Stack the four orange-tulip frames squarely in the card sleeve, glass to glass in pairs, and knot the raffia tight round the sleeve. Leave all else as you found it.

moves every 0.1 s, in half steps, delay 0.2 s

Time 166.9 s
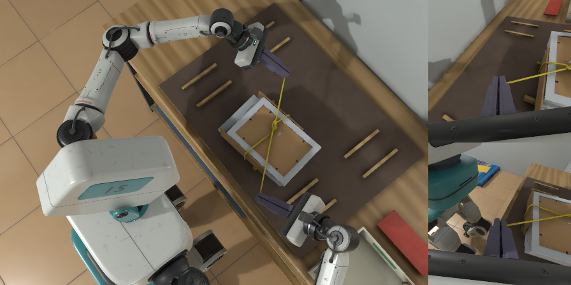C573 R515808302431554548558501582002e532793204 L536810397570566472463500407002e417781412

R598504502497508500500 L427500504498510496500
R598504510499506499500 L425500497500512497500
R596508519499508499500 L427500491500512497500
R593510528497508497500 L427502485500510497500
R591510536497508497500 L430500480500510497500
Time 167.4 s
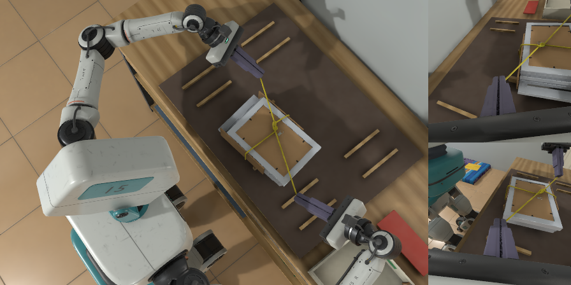C573 R541809303435554553564501577002e536794213 L516810396569562463453500412002e398784415

R590512543497510497500 L434500475500510497500
R585514547497510497500 L436500472500510497500
R573512542497508497500 L442502475499510499500
R549508523 L460500488500506500500
R531504504 L476500503
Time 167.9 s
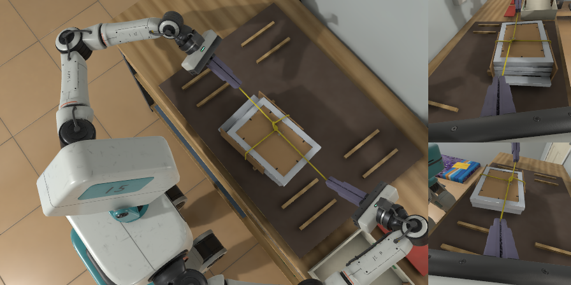C573 R564812316438553558569501573002e542791235 L499810388568558455444501417002e381785414

R522504493496504496500 L483502509
hold
hold
R511502488
R504506496 L493502510
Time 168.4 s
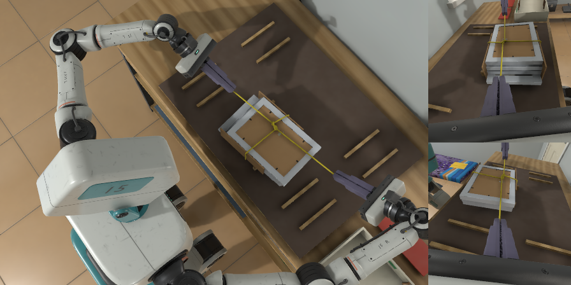C573 R567812319439553558569501572002e543787245 L496810386567557453442501418002e377785413

R494510503 L497504506
R488510511 L501504499
R484508515499502499524 L507508493501500501524
R488504511
R496502504
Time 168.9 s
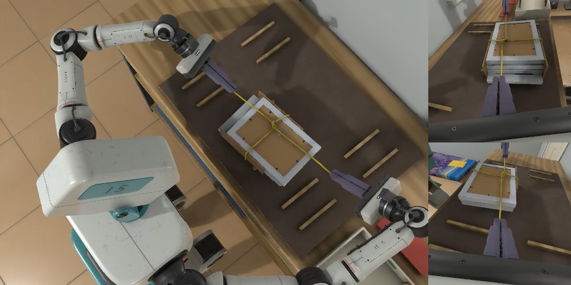C573 R565814320440555558570501571002e543790243 L497811386567559455443501418002e377785413

hold
hold
hold
R499498499499500499500 L500498500
R497492497494500495500 L500488503
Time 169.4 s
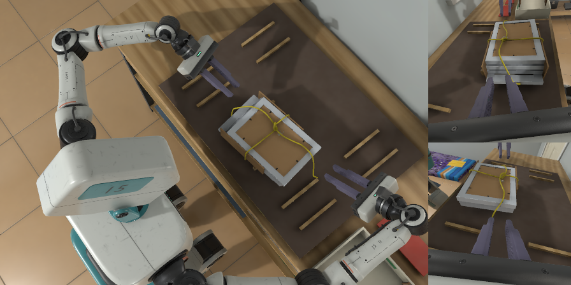C573 R564814321440555559571501571026e542791242 L497812385567559454443501418026e378785413

R496486496489500488500 L502474507
R493478493484500482500 L509464508500502500500e517486505
R490474491478500477475 L520464505500504500474
R485480492476498476500 L539478495500508500500
R483492495476498476500 L557492487499510499500
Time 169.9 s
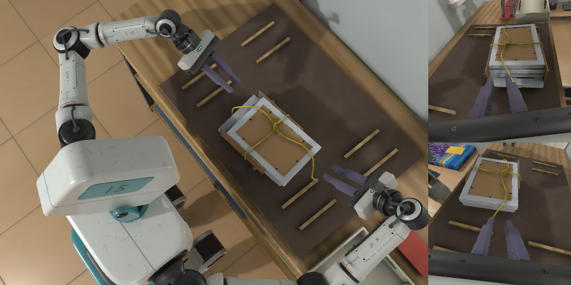C573 R563811320447567552571501570026e543788239 L499805387566559454442501419026e380784414

R481506497475500477500 L567502482499512499500
R479516497475500477500 L568504481500512497500
R477520498476500476500 L561508480500510497500
R479520500476500476500e502480504 L553510480500506500500
R479518500476498476500e502472507 L541514481500502500500
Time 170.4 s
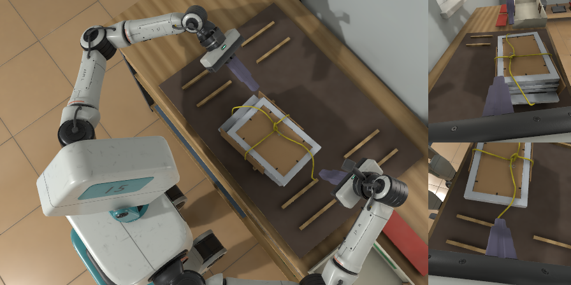C573 R557811319465588533571501571000e544782239 L515804382561558446433501425000e399785415

R479520500476498476500e502470513 L533516478
R479528503478500477500 L529518480
R481540507479500481500 L527518482
R483552509481500483500 L523516483
R486554512482500484500e499502528 L516510488
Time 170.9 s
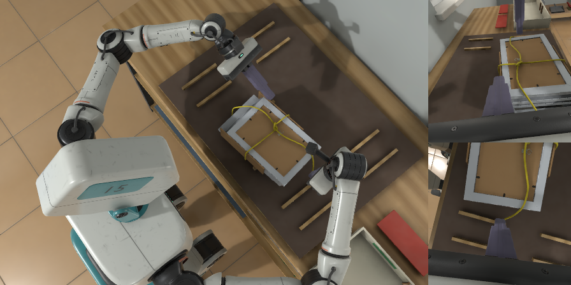C573 R552818319487598512571500571000e544776241 L525808377560558445432501427000e411787413

R489544509487500488500e500490521 L508504494
R493530507492500490500 L501502499
R497516503497500494500
R499504501499500499500 L500498500
hold
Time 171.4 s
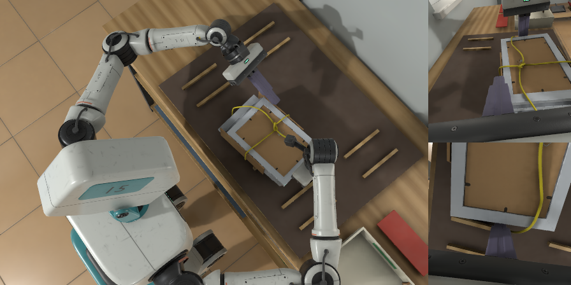C573 R549830322500600499571501571000e544776248 L528811374560558445432501427000e414789412

hold
L500502500
L500506500
L500510500
L500510500
L500508500
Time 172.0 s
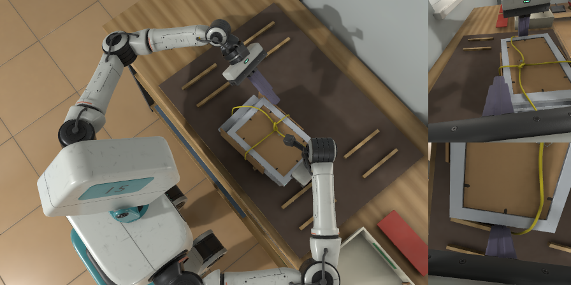C573 R549830322500600499571501571000e544776249 L528811375560557445432501427000e414789412

R500502500
hold
hold
hold
hold
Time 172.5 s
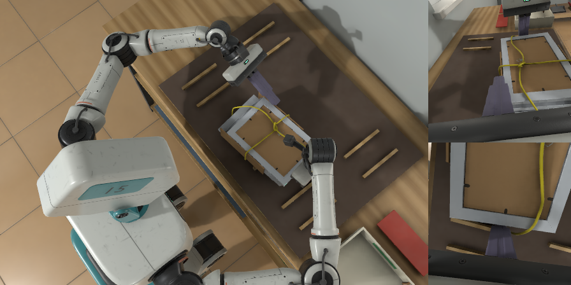C573 R549830322500600499571501571000e544776249 L529812374561557445432501427000e414789412

R496500504
R492500512
R488500516 L499508501
R487500515
R485500514
R485500516
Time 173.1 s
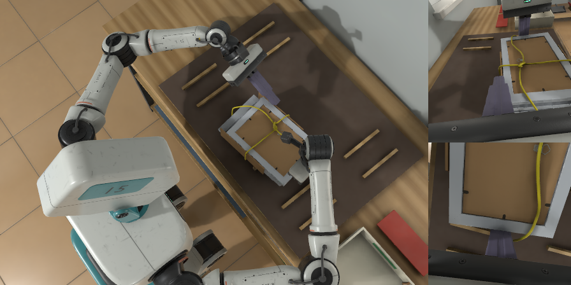C573 R547830324500600499571501571000e543776251 L528812375561557445432501427000e414790412

R485500516
R487500515
R487500515
R485500516
R487500515
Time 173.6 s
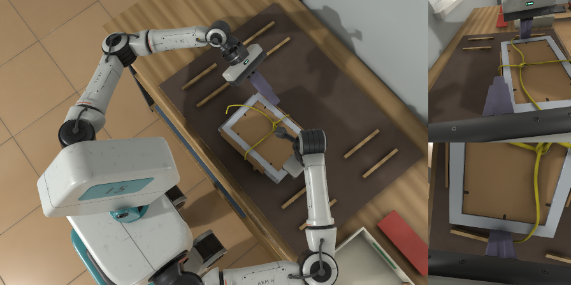C573 R543830328500600499571501571000e543776254 L529812374561557445432501427000e414790412

R487500515
R488500513
R488502513
R489502512 L500506500
R489502509
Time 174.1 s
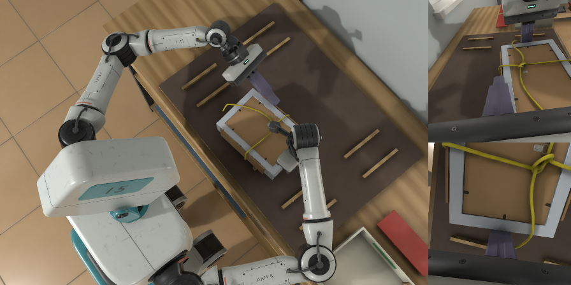C573 R539830331500600499571501571000e542776258 L528812374561557445432501427000e414790412

L500508500
R497500503
hold
hold
hold
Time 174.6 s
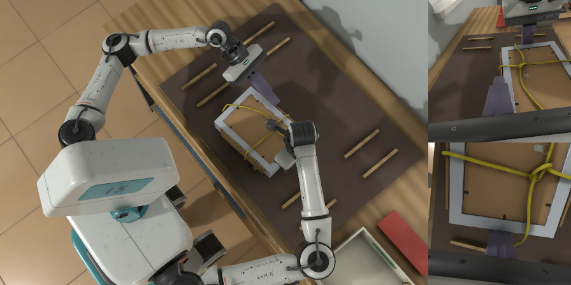C573 R538830333500600499571501570000e542776260 L529812374561557445432501427000e414790412

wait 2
R501496499 L497500503
R505486494501498501500 L496492504
R508468488504500504500 L492482506
R508452485506500505500e504472474 L485472508500500500540
R506442487506500508500e503468479 L475470513500500500540
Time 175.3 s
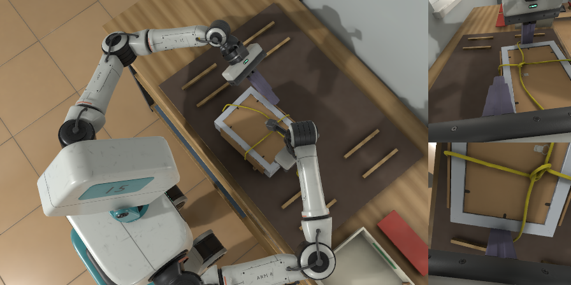C573 R538829332499600499570501571000e542776259 L528812375560557445432501427000e414789412

R505440488509500511540e503476476 L466470517500500500540
R508444483512502514540 L456472519500498500540
R511446475518502516540 L447472520500498500539
R513448471522502520540 L445470523500498500500
R515450468522504523537 L443472524
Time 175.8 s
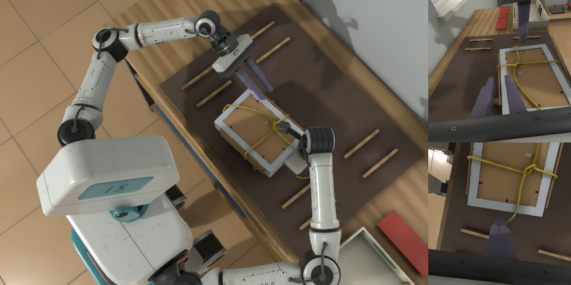C573 R540813328491599508571501571000e543769252 L520804379561557445433501426034e406786414

R518452465522504523500 L442474523500498500500
R517454467522502523500 L442476523
R515458468524502524500 L440476522500498500500
R515464468524504524500 L439480520
R514468470525504523500 L437482519499498501500
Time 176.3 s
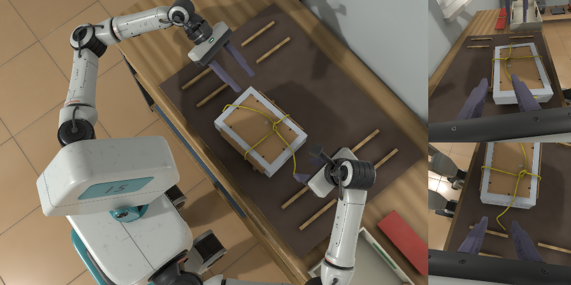C573 R544799319471591530573500569052e544771235 L504796385563557447435502424051e391783415

R514472472524504521500 L437484519499498501500
R514474472524502521500 L440484519
R514474472524502521500 L444486517500498500500
R513478477519502517500 L455488514
R509484484513502512500 L468492509
